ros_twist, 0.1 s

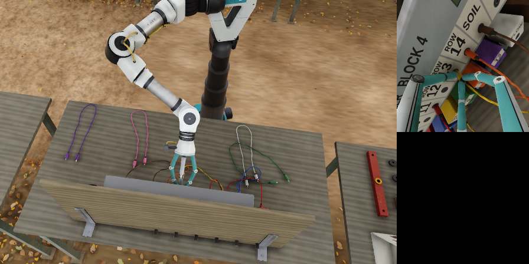R 724 -371 237, 67 -24 -70, -66 24 -71, 11, tips 0 -21 200, 7 1 196, -8 1 197. Base. Camera 1186 -473 1426, -50 16 -85, 23 97 5

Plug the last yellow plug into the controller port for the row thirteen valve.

twist: {linear: {x: 0.000, y: 0.000, z: 0.000}, angular: {x: 0.00, y: 0.00, z: 0.00}}
gripper: {position: 0.015}
thumb: {thumb_x: 0.000, thumb_y: 0.000, thumb_z: 0.000}
index: {index_x: 0.000, index_y: 0.000, index_z: 0.000}
middle: {middle_x: 0.000, middle_y: 0.000, middle_z: 0.000}
cmd_vel: {linear: {x: 0.000, y: 0.000}, angular: {z: 0.00}}
